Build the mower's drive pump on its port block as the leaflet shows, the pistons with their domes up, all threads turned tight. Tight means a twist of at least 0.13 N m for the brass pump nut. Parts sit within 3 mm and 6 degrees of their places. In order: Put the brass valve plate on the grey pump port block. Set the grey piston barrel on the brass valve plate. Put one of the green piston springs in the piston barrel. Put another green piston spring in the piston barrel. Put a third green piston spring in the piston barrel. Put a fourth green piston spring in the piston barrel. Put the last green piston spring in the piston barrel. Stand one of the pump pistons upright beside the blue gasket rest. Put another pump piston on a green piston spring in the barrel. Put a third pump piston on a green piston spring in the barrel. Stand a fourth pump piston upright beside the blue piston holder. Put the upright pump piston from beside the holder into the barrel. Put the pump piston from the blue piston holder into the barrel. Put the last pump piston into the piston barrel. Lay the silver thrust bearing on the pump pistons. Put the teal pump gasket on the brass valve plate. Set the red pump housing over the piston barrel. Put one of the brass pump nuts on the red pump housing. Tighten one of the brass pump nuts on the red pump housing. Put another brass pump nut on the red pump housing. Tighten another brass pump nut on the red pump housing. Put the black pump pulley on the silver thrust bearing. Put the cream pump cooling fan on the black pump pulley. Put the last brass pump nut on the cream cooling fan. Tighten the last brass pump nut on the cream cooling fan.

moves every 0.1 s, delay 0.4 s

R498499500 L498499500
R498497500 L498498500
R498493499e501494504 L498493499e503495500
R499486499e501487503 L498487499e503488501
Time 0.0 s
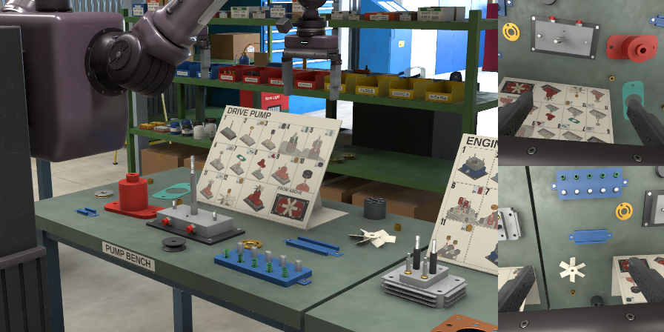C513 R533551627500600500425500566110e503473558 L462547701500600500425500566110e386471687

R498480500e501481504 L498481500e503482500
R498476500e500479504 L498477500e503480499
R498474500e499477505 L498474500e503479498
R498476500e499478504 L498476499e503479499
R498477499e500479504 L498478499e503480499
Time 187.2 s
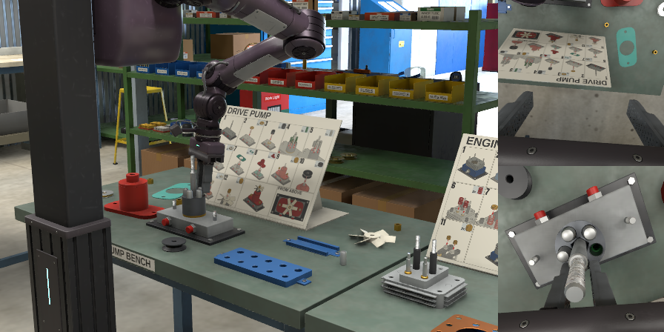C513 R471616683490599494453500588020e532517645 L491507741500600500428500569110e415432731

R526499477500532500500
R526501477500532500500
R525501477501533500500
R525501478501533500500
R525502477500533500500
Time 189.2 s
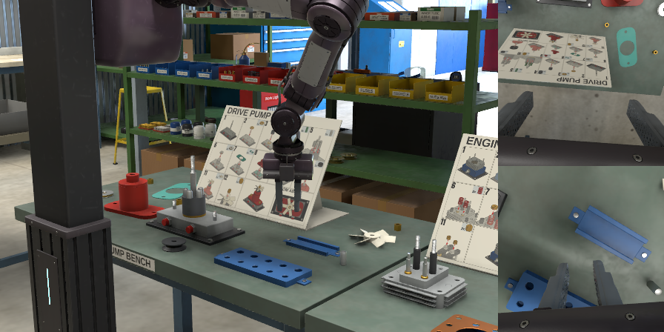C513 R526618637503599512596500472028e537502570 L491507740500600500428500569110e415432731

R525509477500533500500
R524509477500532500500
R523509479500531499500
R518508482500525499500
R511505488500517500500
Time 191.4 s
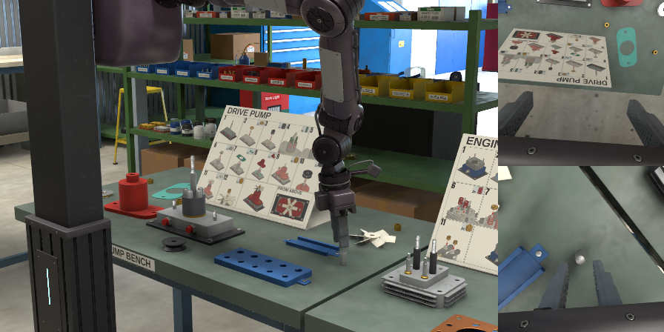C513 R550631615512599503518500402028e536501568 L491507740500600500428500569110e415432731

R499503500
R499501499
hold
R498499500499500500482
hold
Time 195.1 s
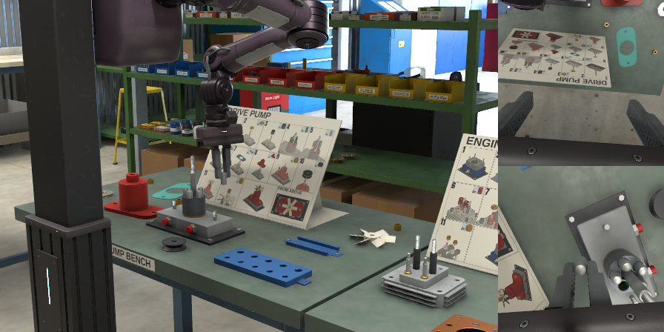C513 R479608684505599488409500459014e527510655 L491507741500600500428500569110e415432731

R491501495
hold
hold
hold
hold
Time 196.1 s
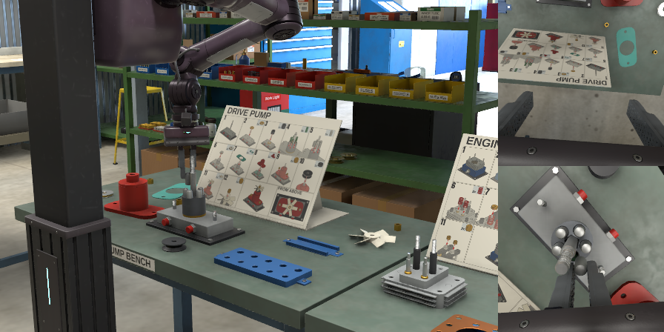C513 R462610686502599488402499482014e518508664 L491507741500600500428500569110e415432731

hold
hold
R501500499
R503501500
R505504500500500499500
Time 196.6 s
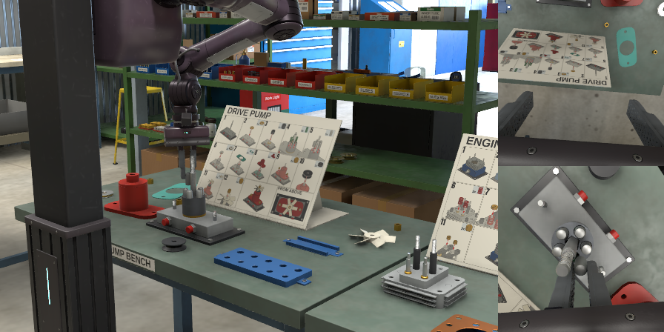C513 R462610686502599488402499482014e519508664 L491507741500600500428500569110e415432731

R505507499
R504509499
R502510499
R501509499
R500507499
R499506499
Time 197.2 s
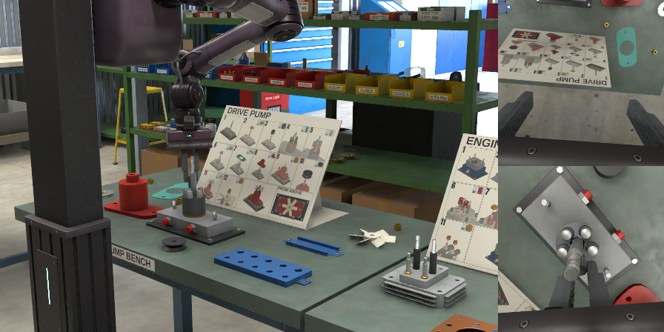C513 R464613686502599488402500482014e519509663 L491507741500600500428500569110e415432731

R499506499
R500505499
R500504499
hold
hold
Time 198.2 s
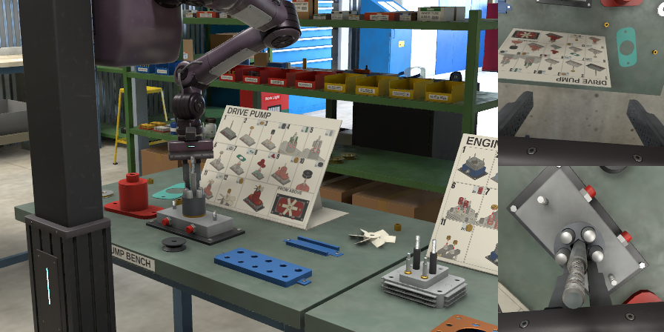C513 R464618686502599488402500482014e518513663 L491507741500600500428500569110e415432731

L465538503497505503500e480514520
L464539503497505503500e481514517
L464540502497504503500e482515516
L464540501497504503500
R500495499 L465539501498505503500
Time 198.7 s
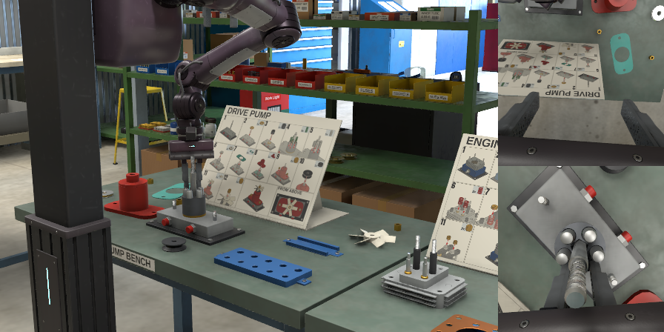C513 R464618686502599488402500482020e518513663 L479522743496600496432500573082e406437739

R501491500 L464540501498505504500e486525518
R506485503 L464540501498504504500e487526517
R512480507501500500500 L464540501497504504500e487524514
R524480506502500500500 L465539501498505503500e485529514
R535484500502499501500 L465540501498505503500e486528512
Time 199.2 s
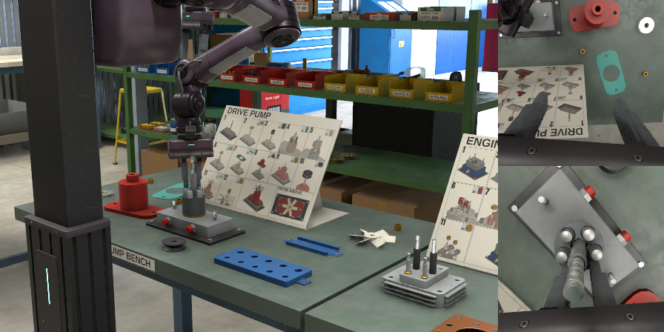C513 R464616687503599488402500482020e518512663 L459544745490599492439500579076e396447749

R538487489502499501500 L466539501498505504500e488527510
R538489478502500501500 L466539501498505504500e487530509
R535492469503500500500 L465540502498504504500e486532508
R531495463503499500500 L464540503498504504500e487530506
R528497460502499501500 L464540503498505503500e487530504
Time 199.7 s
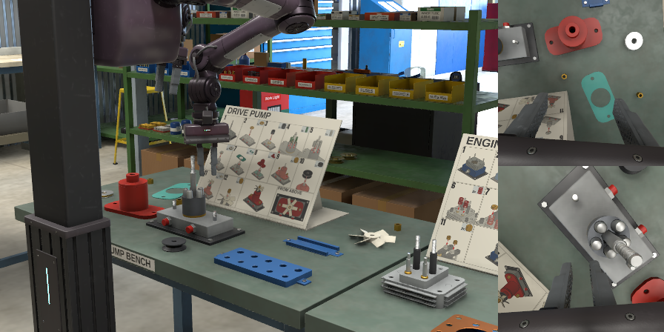C513 R478607687502600491402500481020e529503655 L439567747482598488446500584076e387462756

R527497459502499501500 L465540504499505503500e489531502
R526498458502499500500e519489450 L466541505499504504500e491528501
R526499459502500500500e515495443 L466541506499504504500e491530501
R527499462502500501500e510499436 L468540507499505503500e491532497
R525500465502499501500e504501437 L468541508498505504500e493531496
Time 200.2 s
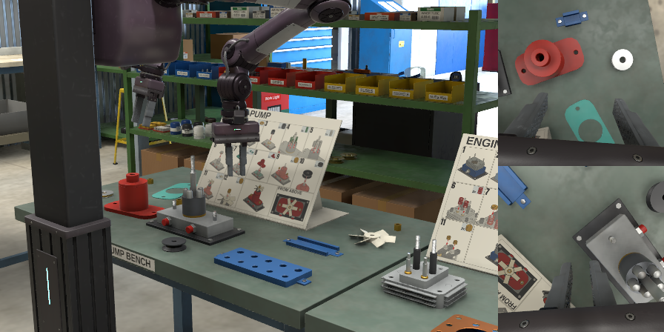C513 R495604668501600496402500480020e544497631 L420590749475596486453501588076e379479758

R519500475e499502452 L468541510498505504500e499528498
R512500485501500500500 L469541512499505503500e502526497
R505500493 L472540516499504503500e506526497
L475536517499504503500e509525497
L482527514500503503500e511518498
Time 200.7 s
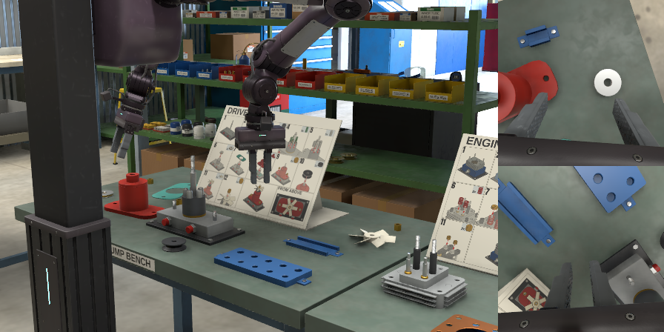C513 R509604649500600500402500478020e548495599 L402613754466593485461501592076e375496757

L489516509500502502500e510511499
L496506503e506504500
hold
hold
hold
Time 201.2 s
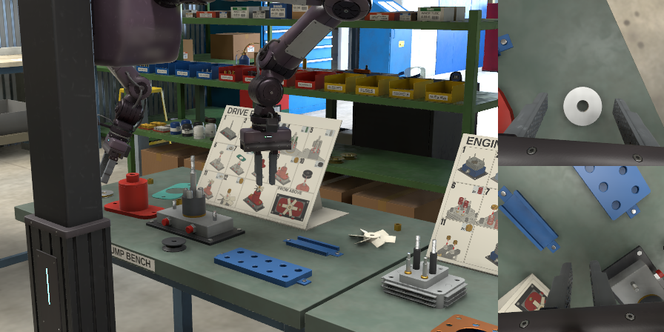C513 R510604648500600500402500479020e548495596 L390630762460590486468501595076e379507756

hold
hold
R500500499
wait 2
L500503498
L500507499
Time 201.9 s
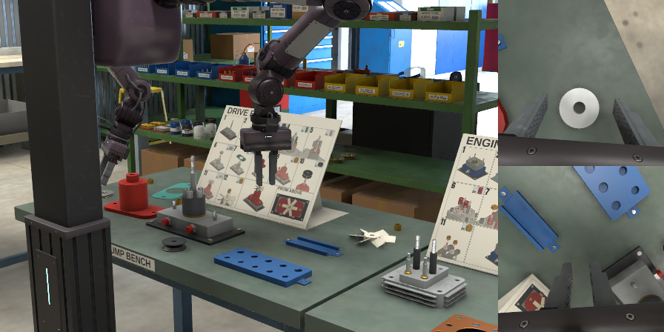C513 R510604648500600500402500479020e548495596 L390631762460590486468500595076e379507756

L501513499
L501518499
L501518499
L500514499501500499500
L500508499
L499504499
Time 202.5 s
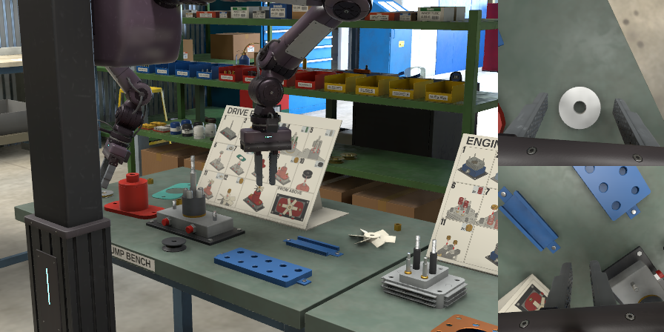C513 R510604647500600500402500479020e548495596 L391635762460590486468500595076e382511755

L500501499500500500500
hold
hold
L500499499500500500469
hold
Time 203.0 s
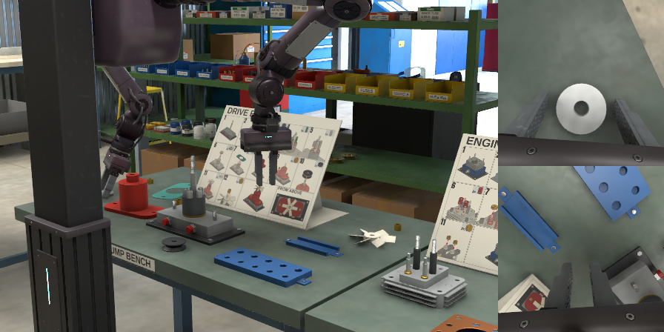C513 R510604647500600500402500479020e548495596 L391641762460591486468500595076e384514754

hold
hold
hold
hold
L499500499
hold
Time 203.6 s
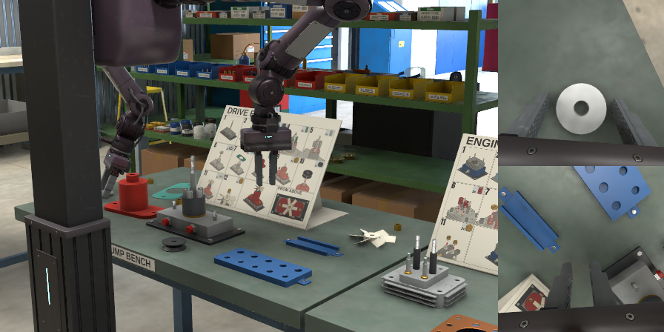C513 R510604647500600500402500479020e548495596 L391641762460591486468500595059e384514754

hold
L500496499
L502490498
L510482496
L520476491
L529471484e507487505
L534470478e511488505
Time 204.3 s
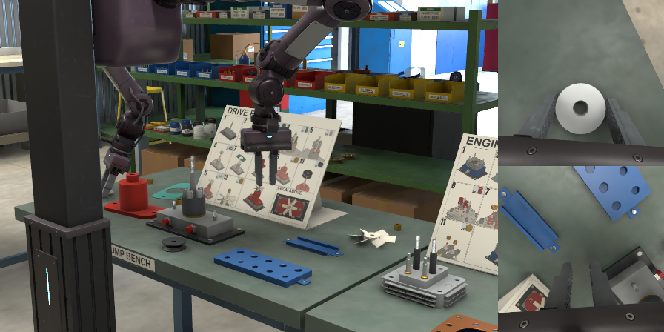C513 R510604648500600500402500479020e548495596 L391639762460591486468500595057e384513755

L535471474e512491504
L533472471e513494503
L531471469e513495502
L530472467e517495502
L529473465e524490503
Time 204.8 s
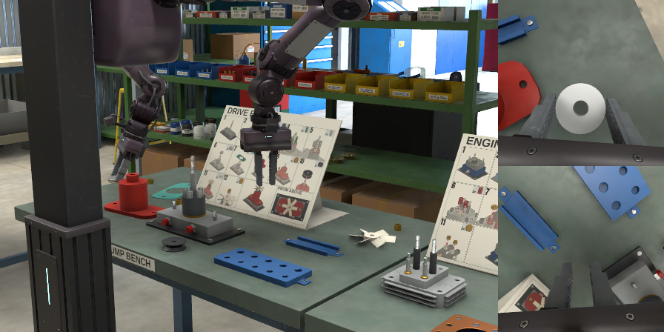C513 R510604647500600500402499479020e548495596 L407625753460591487468500595057e386506757

L529473465e531485503
L529473464e536480502
L528475463e536479500
L527475463e539482496
L527476462e541481493
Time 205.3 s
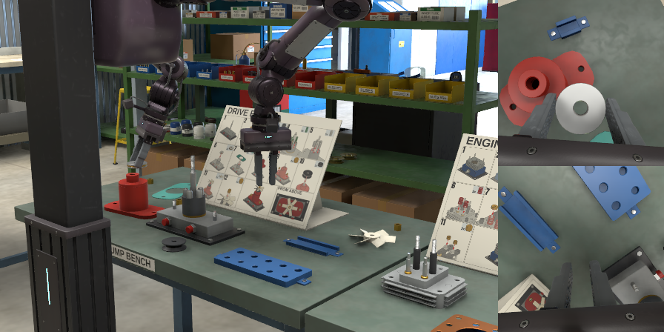C513 R510604647500600500402500479020e548495596 L424610735460591487468500595057e396501758

L527478461e541482490
L526479461e536490489
L528480460e538488485
L527482460e538489482
L529485459
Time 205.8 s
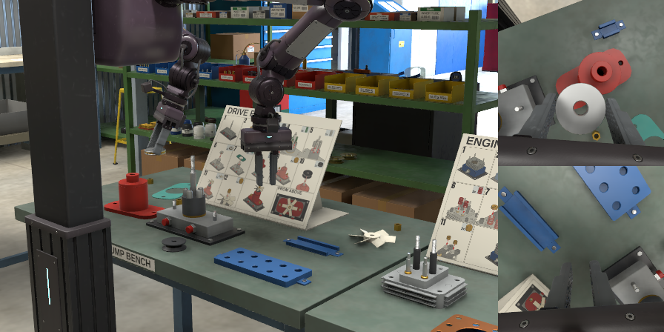C513 R510604647499600500402499479020e548495596 L439597714460591487468500595057e417490756

L528490459
L527494461
L526499464500500499500
L519502473
L511503484e514501486
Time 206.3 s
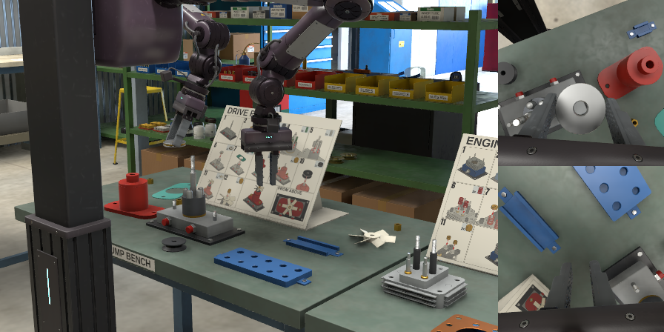C513 R510604647499600500402499479020e548495596 L455588692460591486468500595057e437488745

L504502493e508501493
Le502500498
hold
hold
hold
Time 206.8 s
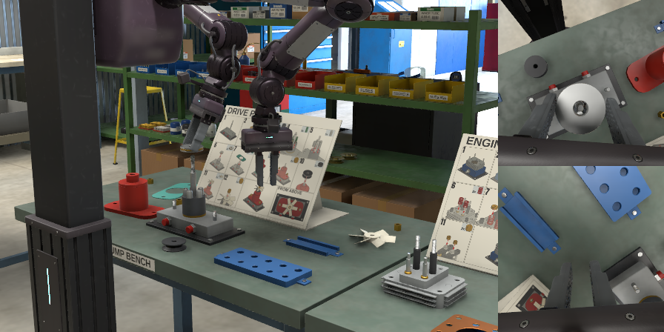C513 R510604647499600500402499479020e548495596 L464589679460591487468500595057e447491736

hold
hold
L497499500
hold
hold
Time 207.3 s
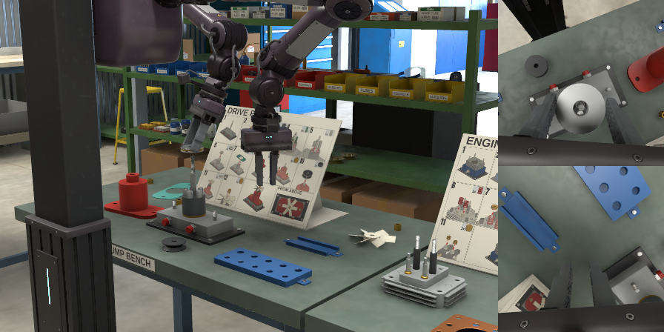C513 R510604647499600500402499479020e548495596 L464589679460591487468500595057e447491736

hold
hold
L499501500
L500505501
L500513501
L499519501
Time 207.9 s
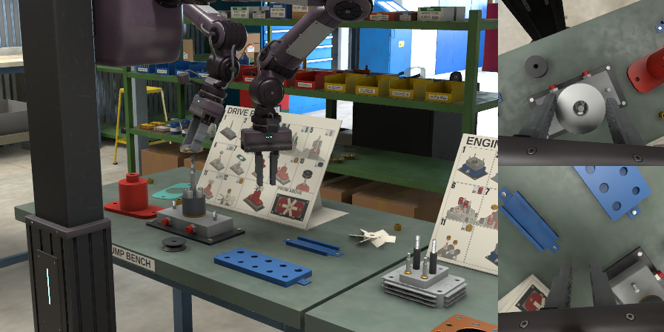C513 R510604647499600500402499479020e548495596 L464589679460591486468500595057e447491736

L499523501
L498523501
L499518500
L499514500
L498513500
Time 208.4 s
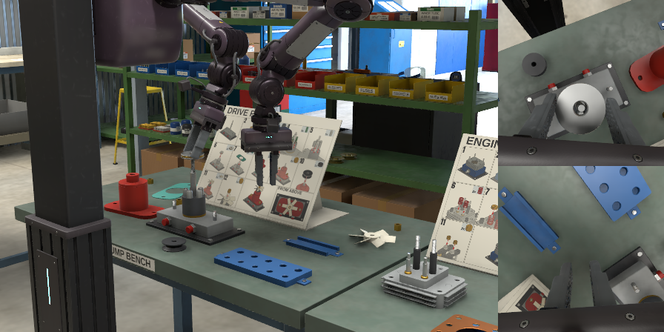C513 R510604647499600500402499479020e548495596 L464596680460591486468500595057e448496734

L498514500
L499515500
L499515500
L499513499e503505494
L498510499
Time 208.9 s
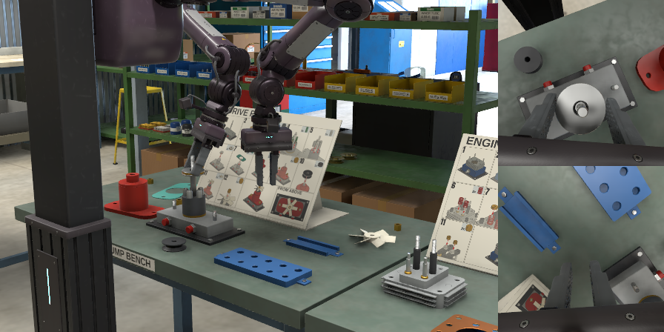C513 R510604647499600500402499479020e548495596 L464606680460591486468500595057e449501732

L499505500
L498502500
hold
hold
L499499500
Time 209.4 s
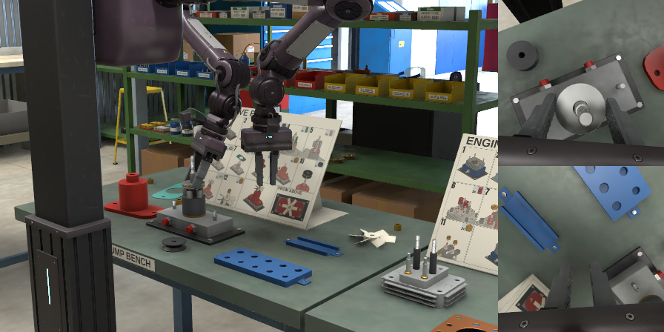C513 R510604647499600500402499479020e548495596 L464613680460591487468500595057e450505730

hold
L499500500500500500513
hold
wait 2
L499499500
L500497500
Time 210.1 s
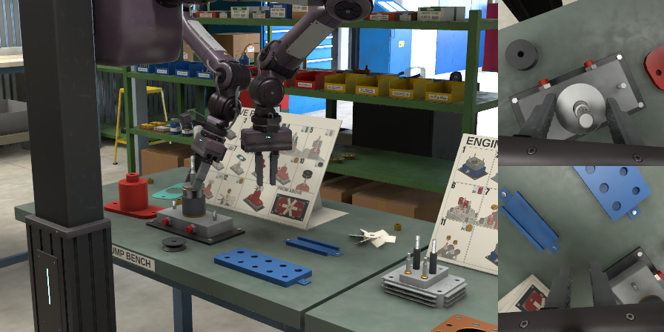C513 R510604647499600500402499479020e548495596 L464614680460591486468500595057e450505730

L503494502
L511489505
L518486510500499500529
L515488519501497498500
L506492528501494497500
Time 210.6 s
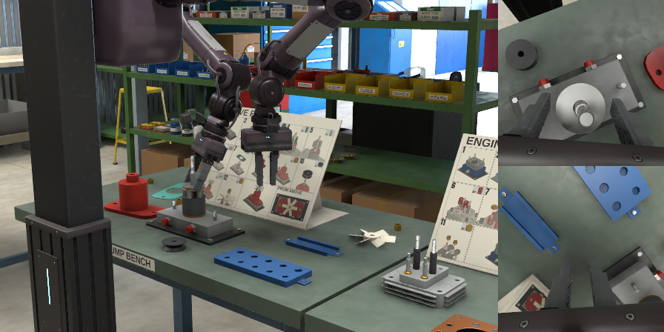C513 R510604647499600500402499479020e548495596 L465613680460591486468500595070e450504730

L493496537502491495500e477489528
L482501543503488494500e466491535
L477505545503487493500e457498536
L476507545504487493500e452505532
L477509545504487494500
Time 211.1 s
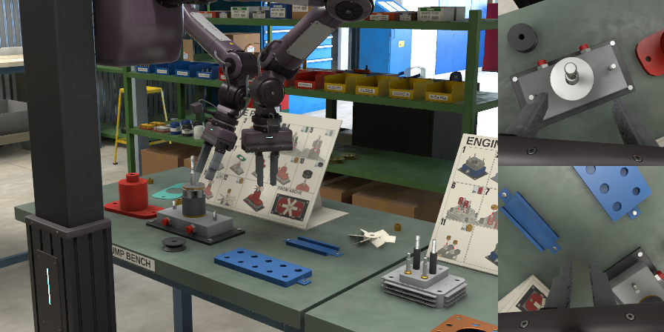C513 R510604647499600500402499479020e548495597 L471607690464592485461500592090e445499737

L477512544504487495500e454507520
L478514544505487494500e452510516
L477515544505487494500e451514511
L477516545505488495500e456510507
L477518544506487495500e465505504
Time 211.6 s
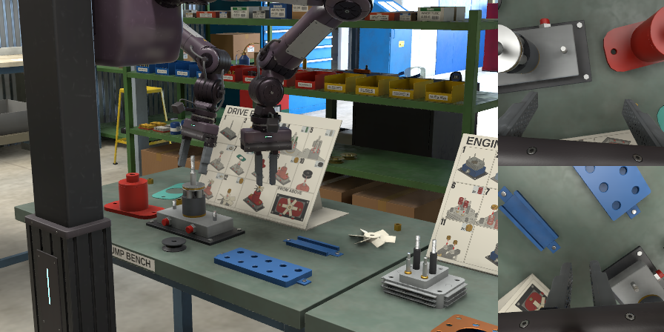C513 R510604647500600500402500479020e548495596 L460611715479597484440500580099e419500754

L478520543506487495500
L478521542506487496500
L480522539506488496500
L482521536506489496500
L486516527505492497500
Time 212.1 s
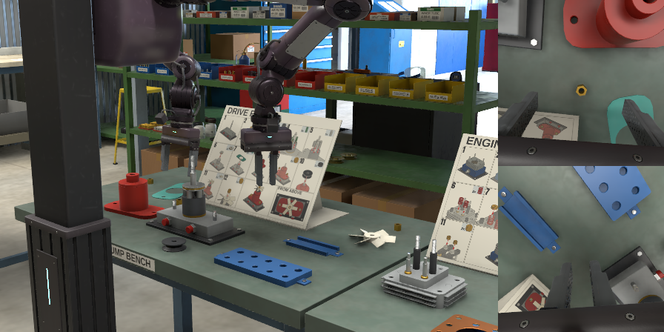C513 R510604647500600500402499479020e548495596 L448621740492599491422500563099e396504758

L491509516503495498500e499501500
L496504507e502501500
L500500501501499500500e503501500
hold
hold
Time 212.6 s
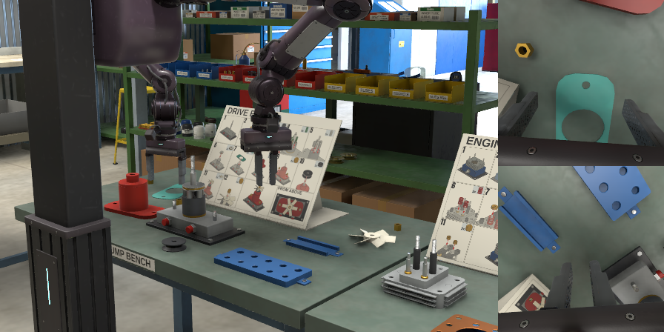C513 R510604647500600500402500479020e548495596 L439631759500600499411500547099e388507757

hold
hold
L500503499
L500508499
L500514499
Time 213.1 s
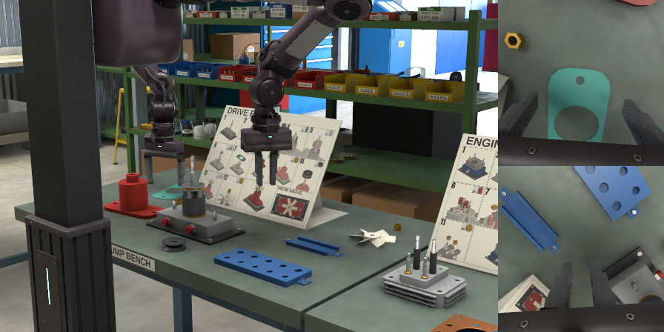C513 R510604647500600500402500479020e548495596 L439632760500600500411500545099e389507757

L500517499
L500517499
L500514499
L500508499
L500503499
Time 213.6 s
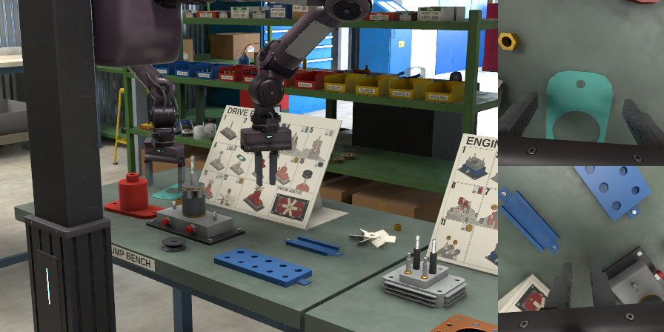C513 R510604647500600500402500479020e548495596 L439638760500600500411500545099e391511756

L499502499500500500483
hold
hold
hold
hold
